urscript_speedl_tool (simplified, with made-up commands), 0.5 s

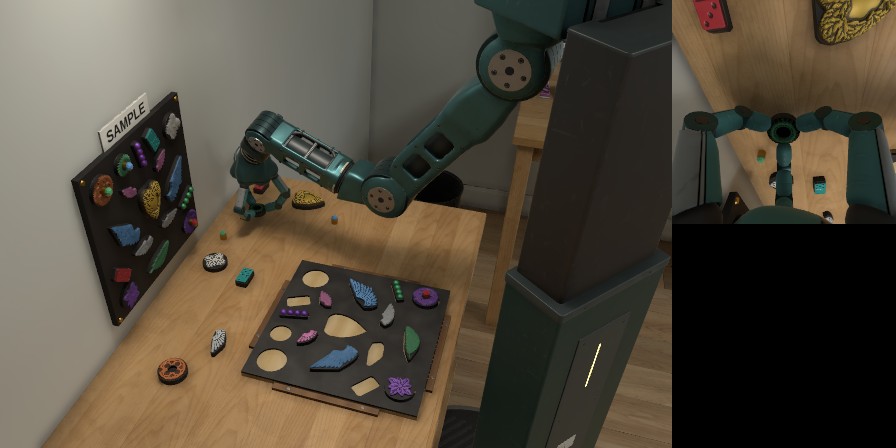R -172 873 1185, 0 100 0, 55 0 -84, 33, tips 0 -25 136, 21 12 136, -22 13 136. Base. Camera 906, 0 61 79, 100 0 0

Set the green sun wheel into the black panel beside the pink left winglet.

speedl(in_tool([-0.092, 0.232, -0.021, 0.01, 0.00, 0.00]), a=5)
rq_move(224)
set_thumb([0.000, 0.000, 0.000])
set_index([0.000, 0.000, 0.000])
set_middle([0.000, 0.000, 0.000])
set_base([0.000, 0.000, 0.000])
